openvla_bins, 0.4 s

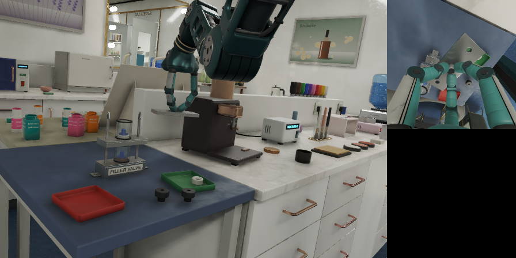R -48 -63 851, -12 98 17, 58 21 -79, 10, tips 0 -14 152, 12 7 152, -11 6 152. Camera 1160, 11 -98 -18

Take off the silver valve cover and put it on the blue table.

133 192 146 128 136 129 18 128 128 128 128 128 128 128 128 128
